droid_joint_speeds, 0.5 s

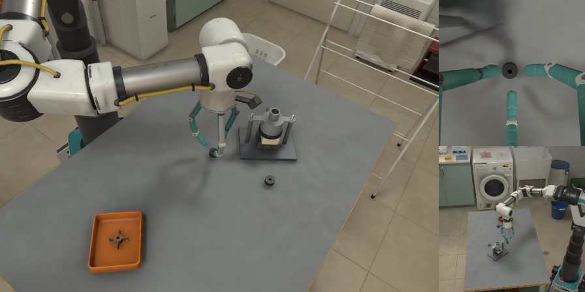R joints -44 62 45 107 -110 93 -27, 284 -545 47, 0 0 -100, -92 -39 0, 36, tips 0 -24 200, 21 12 199, -21 12 199. Torso joints 428. Base. Camera 64 -1062 706, 27 59 -76, 94 -34 7

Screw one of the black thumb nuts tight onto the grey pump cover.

[0.03, 0.00, -0.14, -0.05, -0.04, -0.11, 0.00, 0.80, 0.000, 0.000, 0.000, 0.000, 0.000, 0.000, 0.000, 0.000, 0.000, 0.000, 0.000, 0.000, 0.000]
